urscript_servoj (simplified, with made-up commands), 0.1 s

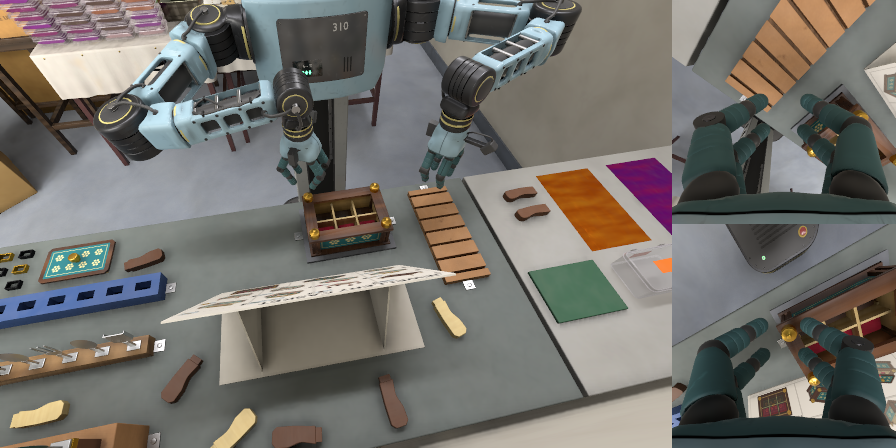R joints 76 41 -77 132 87 -99 27, 318 -88 141, -4 2 -100, 46 89 0, 31, tips 18 -23 131, 19 24 131, -19 24 131, -19 -24 131. L joints 96 64 -93 128 -89 89 15, 389 211 157, 5 0 -100, 66 -75 3, 31, tips 19 24 131, 19 -23 131, -19 -24 132, -19 23 131. Torso joints 670. Base. Camera 840 -119 691, -56 11 -82, 20 98 -1
right: servoj([1.3334, 0.7078, -1.3425, 2.2962, 1.5182, -1.7206, 0.4775])
right: rq_move(184)
right: set_thumb([0.018, -0.023, 0.131])
right: set_index([0.019, 0.024, 0.131])
right: set_middle([-0.019, 0.024, 0.131])
right: set_ring([-0.019, -0.024, 0.131])
left: servoj([1.6791, 1.1176, -1.6192, 2.2306, -1.5514, 1.5589, 0.2663])
left: rq_move(184)
left: set_thumb([0.019, 0.024, 0.131])
left: set_index([0.019, -0.023, 0.131])
left: set_middle([-0.019, -0.024, 0.132])
left: set_ring([-0.019, 0.023, 0.131])
set_torso([0.670])
set_base([0.000, 0.000, 0.0000])

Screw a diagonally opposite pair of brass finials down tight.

right: servoj([1.3414, 0.7065, -1.3468, 2.2909, 1.5275, -1.7140, -0.0877])
right: set_index([0.019, 0.025, 0.131])
left: servoj([1.6636, 0.9826, -1.6246, 2.1552, -1.5772, 1.5343, 0.8952])
left: set_middle([-0.019, -0.023, 0.132])
set_base([0.000, 0.000, -0.0001])
